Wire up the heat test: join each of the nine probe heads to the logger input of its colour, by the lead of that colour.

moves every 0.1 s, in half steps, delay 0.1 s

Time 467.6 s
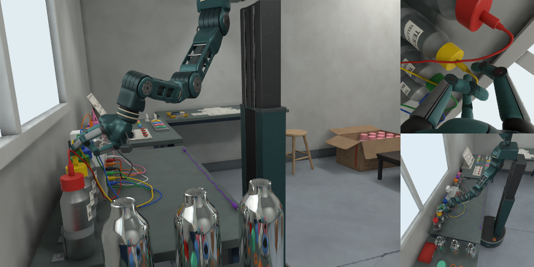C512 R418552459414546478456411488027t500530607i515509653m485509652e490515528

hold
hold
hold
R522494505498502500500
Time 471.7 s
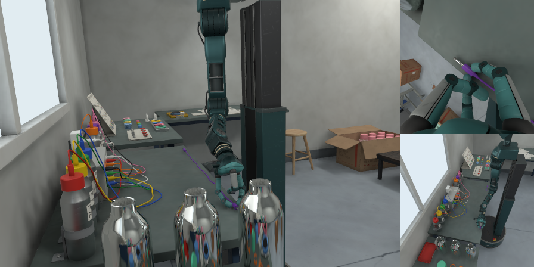C512 R525608493512589456477546586026t500530607i515509652m485509652e520544596

hold
Ri502501501m499500501
Ri503502501
Rm498501502
Ri493496500m509495500
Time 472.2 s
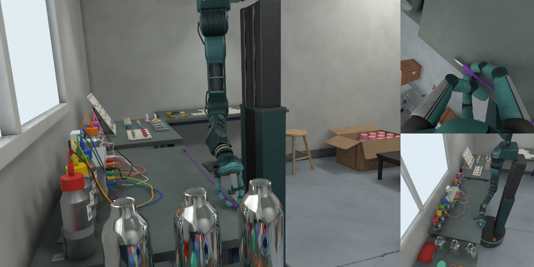C512 R525608493512589456477546586026t500530607i515509652m485508652e520544596

Ri481489489m519489489
Rm517490489
R500504500i484491490m515492490
Ri485492491m515493491
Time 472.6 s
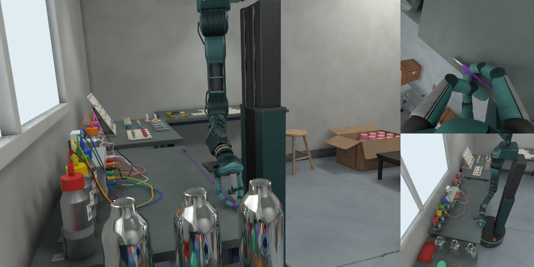C512 R525609493512589456477546586021t500529607i512507652m488507652e520544596

Ri485492491m515493491
Ri485492491m515493491
hold
hold
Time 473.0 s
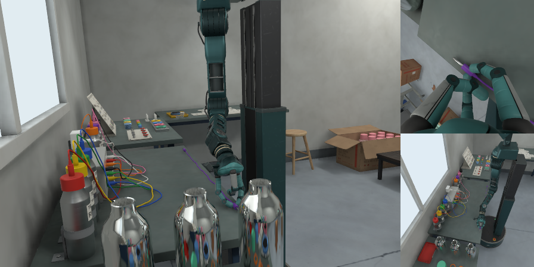C512 R525609493512589456477546586021t500529607i512507652m488507652e520544596

hold
R500480502500498500500
R498456502498498502500
R489430505495500505500
R477412509493502508500
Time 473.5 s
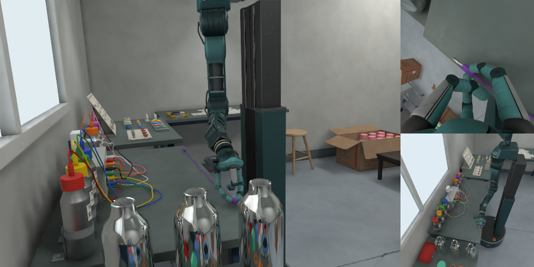C512 R525603493511589456475546585021t500530607i512507652m488507652e520544597

R459398517493506514500
R442392523491510523500
R427396530491512526500
R419404534494516528500
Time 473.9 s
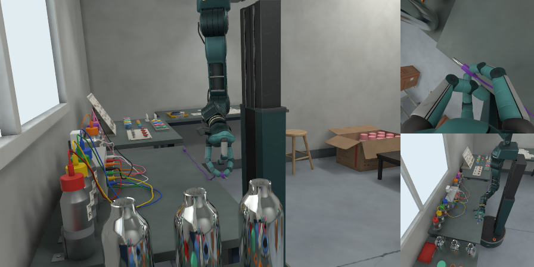C512 R512578499495586450474548584021t500529607i512507652m488507652e523541607

R412414538496520528500
R404422539500526527500
R395434545508532525500
R393448552511536522500
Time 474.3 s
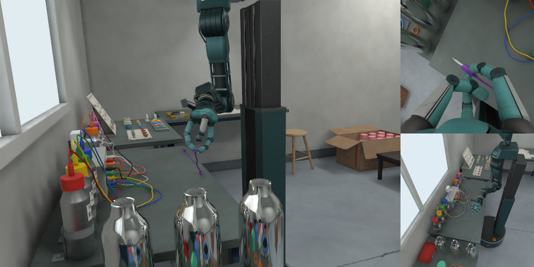C512 R492561508470583454481542588021t500530607i512507652m488507652e528540609

R390464559514540517500
R389476565515544513500
R391488573516548509500
R397496580515550505500
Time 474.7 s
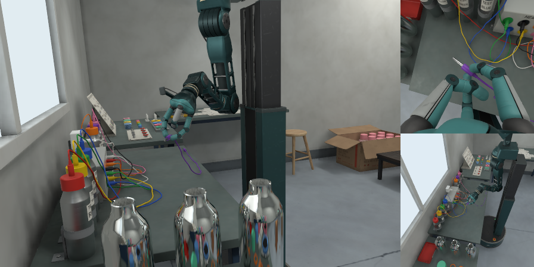C512 R468555523452584475506532595021t500530607i512507652m488507652e531541603

R400502587513552501500
R406506594509552502500
R413508599504550501500
R418510604500550502500
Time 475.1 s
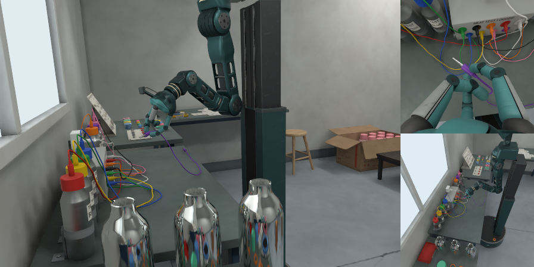C512 R449556544447585499541527587021t500529607i512507652m488507652e533542597

R421516607496552501500
R423524607490552502500
R423544597482550500500
R423564587473548500500
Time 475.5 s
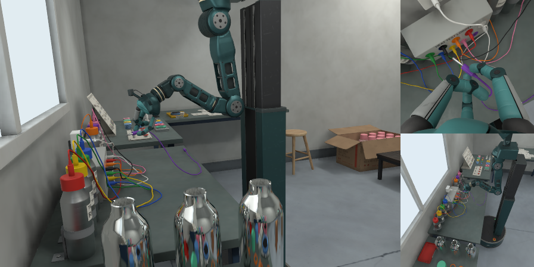C512 R434561567449585512570533564021t500530607i512507652m488507652e533543590

R427584569467542499500
R434594553467534499500
R449590538473526500500
R462578525482518500500
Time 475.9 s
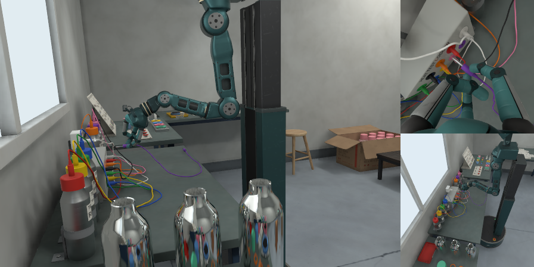C512 R420579580452588505583543535021t500529607i512507652m488507652e528544586

R476560513490510500500
R487538507
R495520503
R498508500
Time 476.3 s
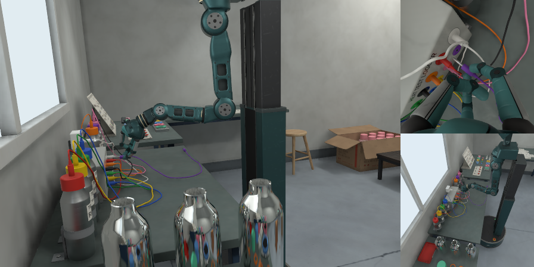C512 R417588582453588503585544530021t500529607i512507652m488507652e526544586

hold
hold
hold
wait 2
R497518503500502502500
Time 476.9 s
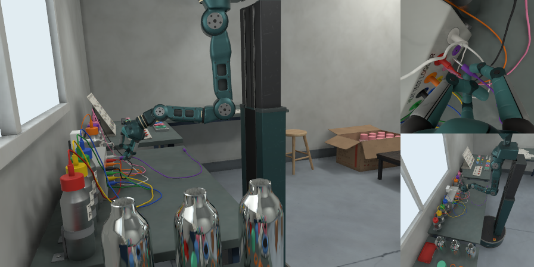C512 R417588582452588504584544530021t500529607i512507652m488507652e525544586

R493536506
R491546504
R489544505
R486534503500502500500
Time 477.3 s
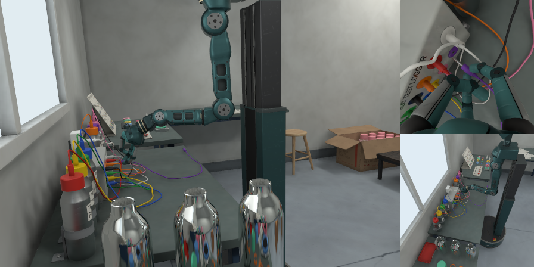C512 R415596583452587504584545529021t500529607i512507652m488507652e523544585

R488522501
R485510497
R485504495
R485500495
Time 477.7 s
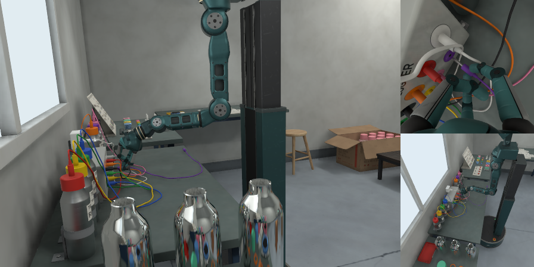C512 R412600583452588504585545528021t500530607i512507652m488507652e519544585

R487500495
R489500496
R489500498
hold
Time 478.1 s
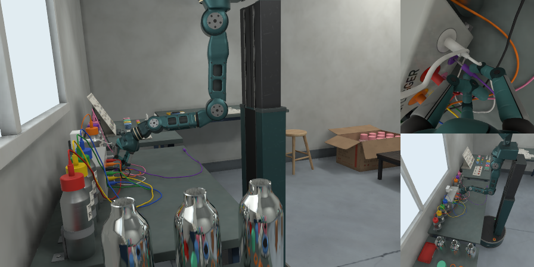C512 R410600582452588504585545528021t500529607i512507652m488507652e517544585

hold
hold
hold
R500500498
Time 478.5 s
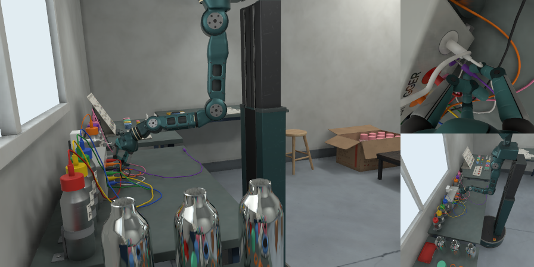C512 R409600582452588504585545528021t500530607i512507652m488507652e517544585

R498500498
R496498499
R491498498
R489498496
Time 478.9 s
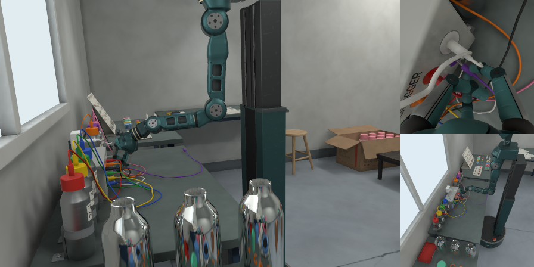C512 R409600582452588504585545528021t500529607i512507652m488507652e516544585

R487498497
R487498497
R487498495
R489498496
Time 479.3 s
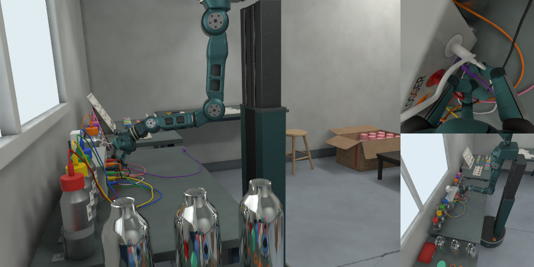C512 R407600581452588505585545528021t500529607i512507652m488507652e514544585

hold
hold
Ri504502500m496503500
Ri507504500m493504500
Ri509505499m491505499
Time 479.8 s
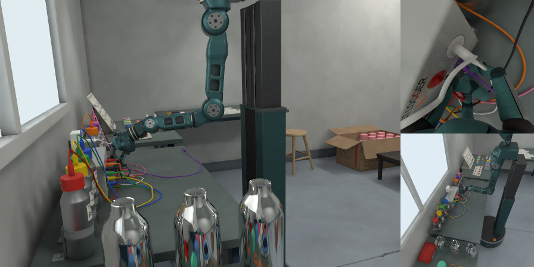C512 R406600581452588505585545528024t500530607i514508652m486508652e513544585

Ri505503500m494504500
Rt500500499i499500501m500500501
Ri496498501m503498501
Rt500500499m504498501
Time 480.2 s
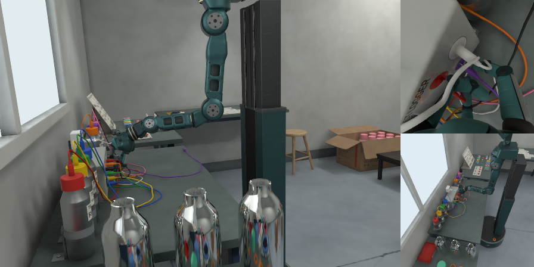C512 R406600581452587504585545528033t500529607i520512652m480511652e513544585

Ri497498500
Rt500500501m502499500
Rt500500501
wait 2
R511502504
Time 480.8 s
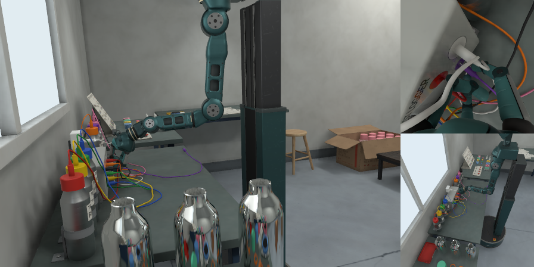C512 R406600581452587504585545528028t500530607i516509652m484509652e513544585

R522504507500498500500
R524506509
R518506506
R509504502
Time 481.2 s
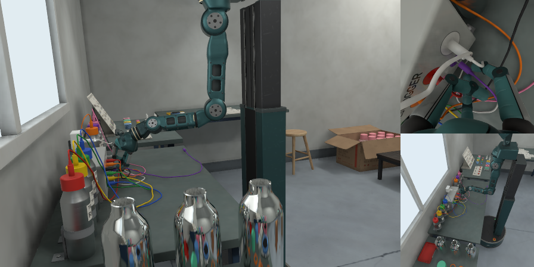C512 R410601582452587504584545529027t500530607i516509652m484509652e517544585

hold
hold
hold
Ri492495500m508495500
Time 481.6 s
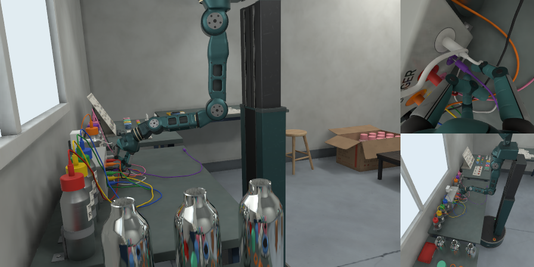C512 R410601582452587504584545529027t500529607i516509652m484509652e518544585

Ri488493498m512493498
hold
R500500500i492495496m508495496
Ri487493493m513493493
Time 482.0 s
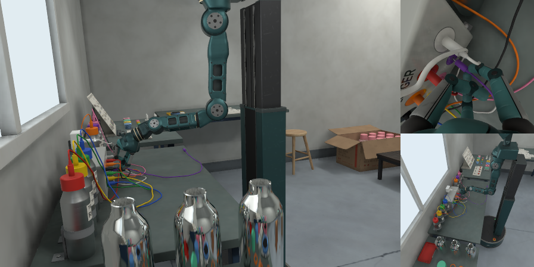C512 R411601582452587504584545529018t500530607i510506653m490506653e518544585

Ri483490489m517490489
Ri480488486m521488486
Rt500500499
Ri480488486m520488486
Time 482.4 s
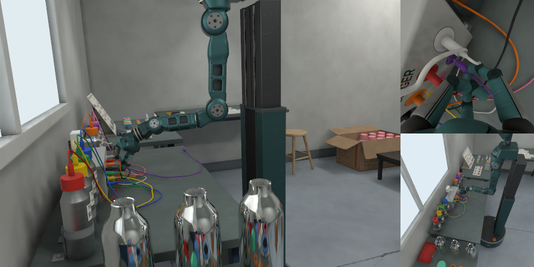C512 R411601582452587504584545529016t500529607i509505652m491505653e518544585

Ri480488485m520488485
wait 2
R496500499
R489498498
R485498495
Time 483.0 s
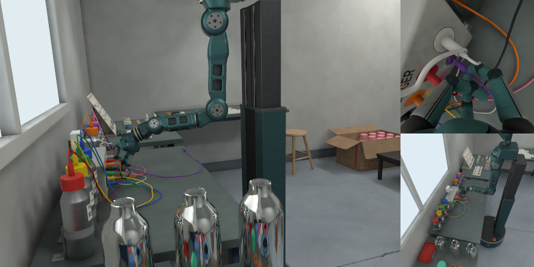C512 R410601582452588504584545529016t500529606i509505652m491505652e517544585

R480498494
R476498493
R472496492
R472496492
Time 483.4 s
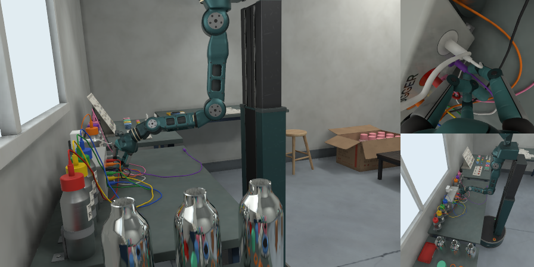C512 R408601582452588504585545529016t500529606i509505652m491505652e514544585

R474496491
hold
R480494494
hold
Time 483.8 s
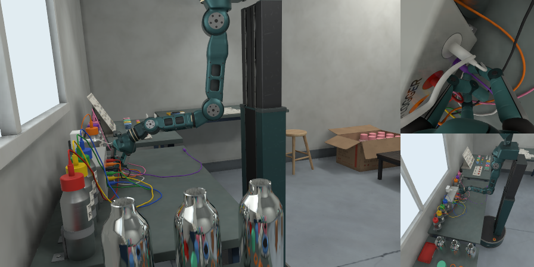C512 R407602581453588504585544529017t500530606i509505652m492505652e513544585

hold
R489494496
R496494499
R500496500
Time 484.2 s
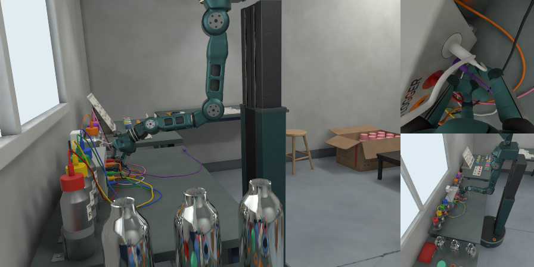C512 R407602581452588504585544529016t500529606i509505652m492505652e514544585

R502496502
hold
R502496500
hold
hold
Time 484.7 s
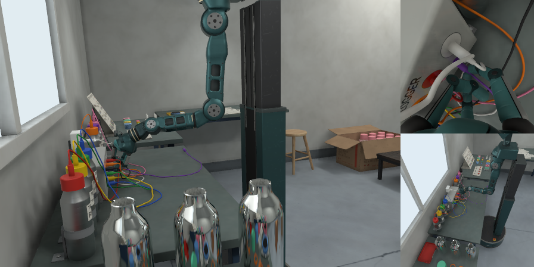C512 R407601582452587504584545529016t500530606i509505652m492505652e515544585

Rt500500501i511506500m489506500
Ri510506499m490506499
Ri510506499m490506499
Ri507504500m493504500
Rt500500499i500500501m500500501
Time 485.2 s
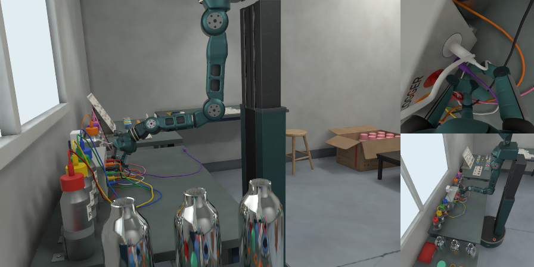C512 R408601581451587504584545529030t500529607i518511651m483510651e515544585

Ri497498502m502499502
Rm503498501
hold
hold
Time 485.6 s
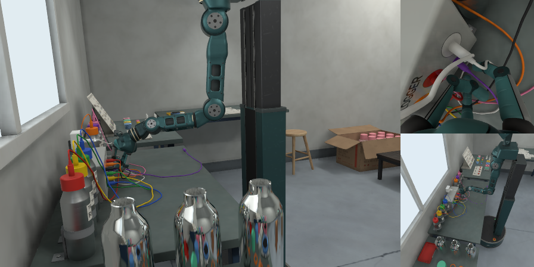C512 R408601582452587504584545529029t500530606i517510653m483510652e515544585

R508480500504496499500t500500501
R519458502508492500500
R530438514523486503500
R539426528538480506500
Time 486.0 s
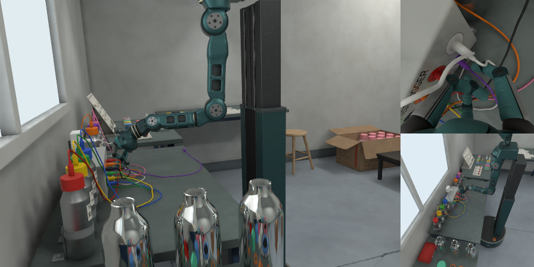C512 R410595582451587506583544534028t500530607i516509653m484509652e520544586

R542424542555474506500
R540430551565470506500
R530438555571468505500
R524448554572466503500
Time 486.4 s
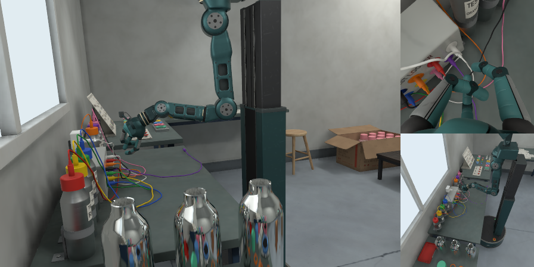C512 R418581590445579527573530561028t500530607i516509653m484509652e528544585

R520458555571466499500
R516466556571468497500
R512474557572470492500
R512482557573470488500
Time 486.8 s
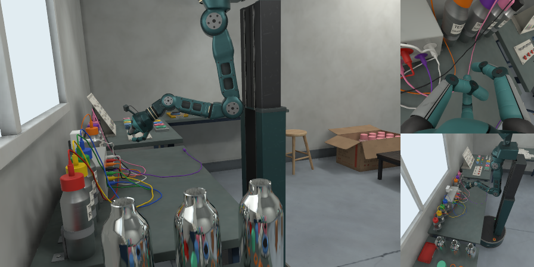C512 R423571603436559549555490583028t500529607i516509653m484509652e534543584

R511488561572472484500
R512494563571472480500
R516498562571472476500
R518500562568472475500
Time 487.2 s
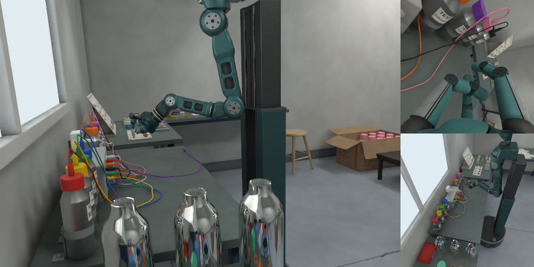C512 R425567616430538561533442574028t500530607i516509653m484509652e536542582

R522500561568472473500
R525498560567470471500
R531498557567470469500
R534498554566470467500
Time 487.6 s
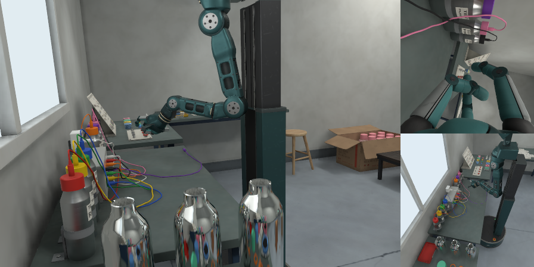C512 R431567630422521558500406534028t500530607i516509653m484509652e538542577

R538498551564470464500
R541498546561472462500
R542500544561472460500
R542502544560472456500
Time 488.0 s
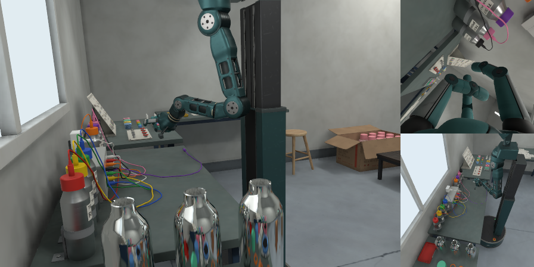C512 R439567640415519549471405487028t500530607i516509653m484509652e538541572

R542504542557472453500
R542504542555472451500
R542504542552474450500
R540504544552474448500
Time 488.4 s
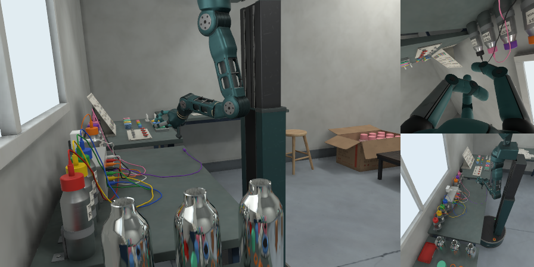C512 R449568649414532541449435444028t500530607i516509653m484509652e535541568

R540508544549474444500
R540512544546474441500
R542518542542474440500
R542524540538472439500
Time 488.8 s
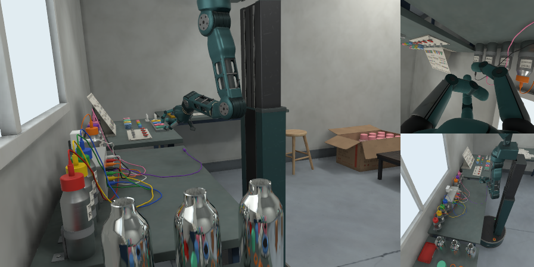C512 R458570658424553539445482418028t500529607i516509653m484509652e531542569

R541530538535472435500
R539536537533470433500
R538542535528468432500
R538546533524468433500
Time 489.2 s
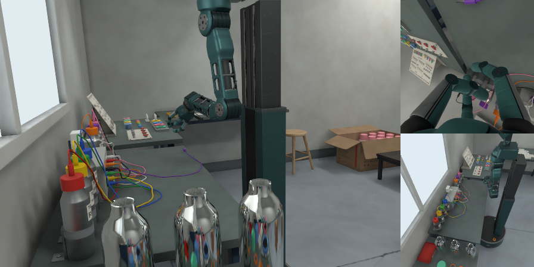C512 R467578666447575540467525409028t500530607i516509653m484509652e527543572

R535552531520468434500
R533556530519470436500
R524558527517472445500
R517558523511478457500
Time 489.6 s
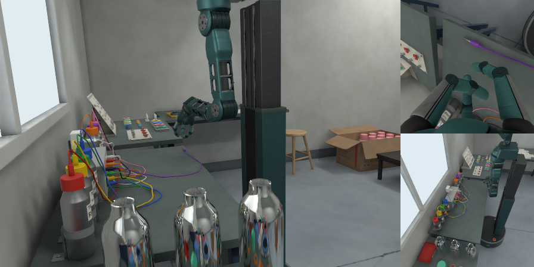C512 R476589673477588542506545411028t500530607i516509653m484509652e524544577

R510550516507486474500
R502536510501492487500
R501520504
R500506500500500500500
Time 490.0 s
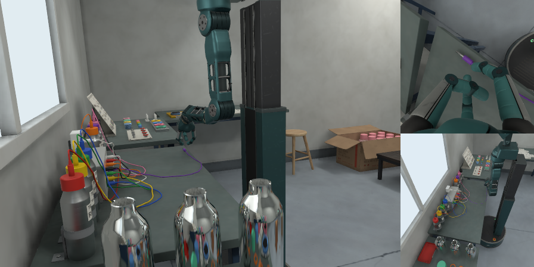C512 R478599676488589544522545414028t500530607i516509653m484509652e522544580

R500502500
hold
hold
hold
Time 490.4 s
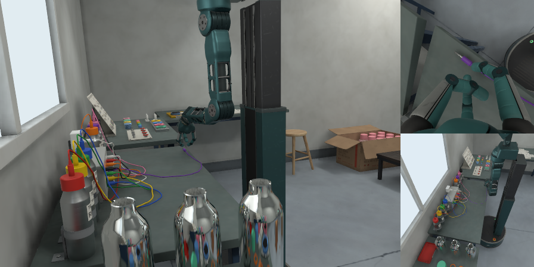C512 R478600676488589544522545414028t500530607i516509653m484509652e522544580

R497510507
R495522515502498500500
R494526520
R494526518
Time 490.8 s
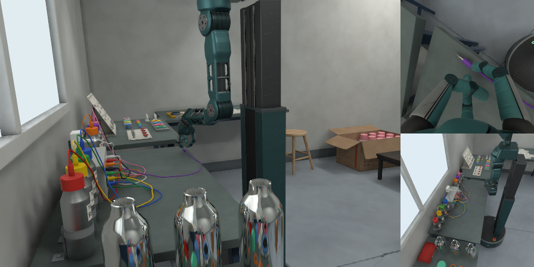C512 R477603679488589544523546414028t500529607i516509653m484509652e520544583

R495522515
R498520509
R499514504
R498510502
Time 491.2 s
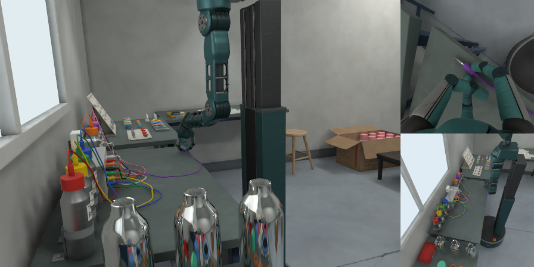C512 R476607681488589544523546414028t500530607i516509653m484509652e519544585

R500508500
hold
R500504500
hold
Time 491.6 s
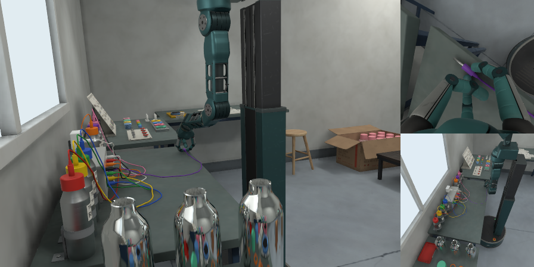C512 R476608681488589545523546414027t500529607i515509652m484509652e518544586

Rm501500501
hold
Ri501501501m501500502
Ri501501502
